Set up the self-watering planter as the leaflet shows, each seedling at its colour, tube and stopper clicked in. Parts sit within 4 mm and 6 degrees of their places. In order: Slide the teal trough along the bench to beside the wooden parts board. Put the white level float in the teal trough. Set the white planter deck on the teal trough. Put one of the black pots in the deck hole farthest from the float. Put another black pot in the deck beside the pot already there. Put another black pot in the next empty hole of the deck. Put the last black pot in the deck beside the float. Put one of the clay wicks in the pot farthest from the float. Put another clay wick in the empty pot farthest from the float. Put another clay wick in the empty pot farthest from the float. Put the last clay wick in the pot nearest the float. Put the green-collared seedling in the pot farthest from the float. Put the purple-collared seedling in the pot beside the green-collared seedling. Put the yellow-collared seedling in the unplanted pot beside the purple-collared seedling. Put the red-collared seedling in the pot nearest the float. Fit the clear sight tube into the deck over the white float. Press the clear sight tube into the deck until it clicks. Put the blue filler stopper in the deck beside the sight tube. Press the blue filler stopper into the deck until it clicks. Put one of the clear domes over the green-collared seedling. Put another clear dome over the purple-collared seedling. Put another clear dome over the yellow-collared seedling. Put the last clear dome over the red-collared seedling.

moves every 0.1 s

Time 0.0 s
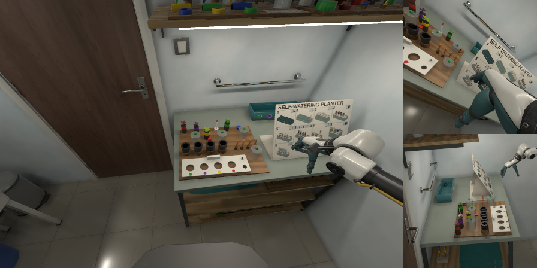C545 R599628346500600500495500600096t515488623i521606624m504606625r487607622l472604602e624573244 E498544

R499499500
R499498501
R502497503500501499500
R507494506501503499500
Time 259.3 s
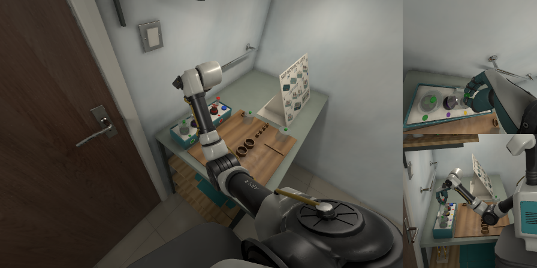C548 R494608395500600505468496595006t515536624i524557625m506557625r490543556l478542551e519610311 E472545

R499517498
R500521498
R499523498
R500523499
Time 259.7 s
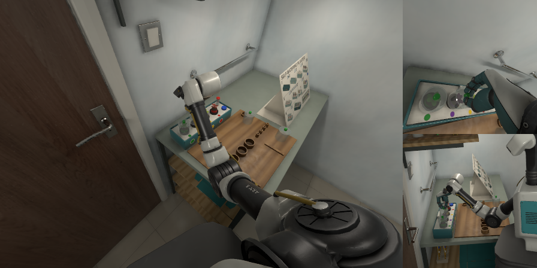C548 R494617394500600504468496595006t515536624i524557625m506557625r490543556l478542551e521613307 E472545

R499519499
R500510499
R499503498
hold
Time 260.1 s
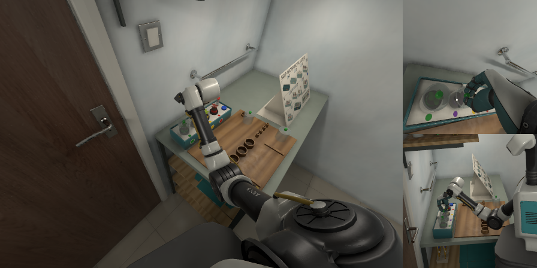C548 R494621395500600505468496595006t515536624i524557625m506557625r490543556l478542551e522615305 E472545

hold
hold
Rt500511496m499494498
R500498499
hold
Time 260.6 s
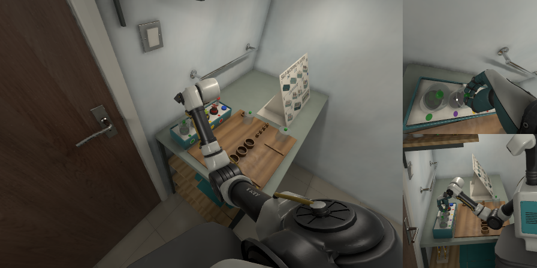C548 R494621395500600505468496595006t515536624i524557625m506556625r490543556l478542551e522616305 E472545

hold
R500499499t500506498i500498499m500497498
Rt501500500i500500501m501500500
Rt500498500i500502500m500502500
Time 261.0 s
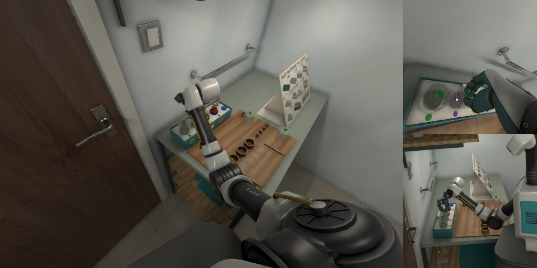C548 R494621395500600505468496595008t515535624i524558626m506557625r490543556l478542551e522615305 E472545

R499498498t500496500i500504500m500504500
R500490499t500493500i500508499m499509500r500499502l500499501
R501481499t500492500i500508500m500509500r500497503l501497503
R510477502t500495500i500504500m500505500r500498506l500499504
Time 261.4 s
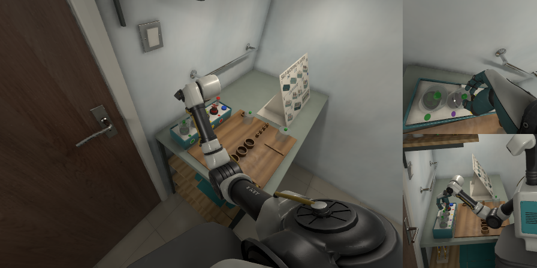C548 R495617395500600504468496595023t515528624i524566625m506566625r490541558l478540553e522614306 E472545

R520482504t500499500r500499504l500499503
R535489509r500500503l501499506
R546495513r500500502
R553498515r500500502
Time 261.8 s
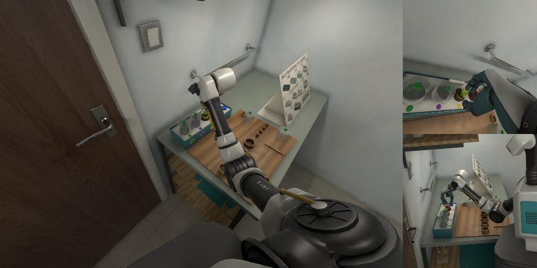C548 R509614399500600504468496595023t515528624i524566625m506566625r490540563l479539559e533612311 E472545

R555498515r500500502
R555497515501500501500r500500502
R556498515r500500502
R556498515
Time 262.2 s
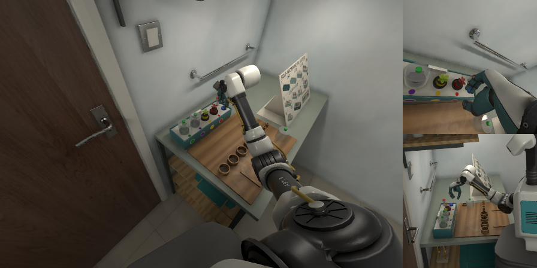C548 R530614406499600505468495595023t515528624i524566625m506566625r490540565l479539559e555607314 E472545

R556498515
R555498515
R554498515
R555499515
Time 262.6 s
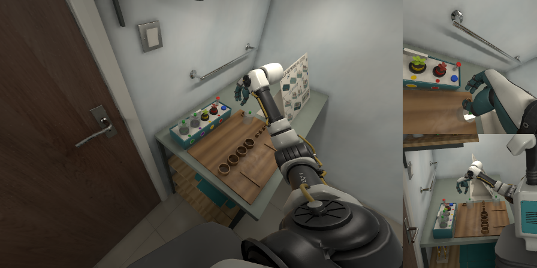C548 R552614412499600505468495595023t515528624i524566625m506566625r490540565l479539559e571598314 E472545

R552500514
R542509511
R529517508
R516522503
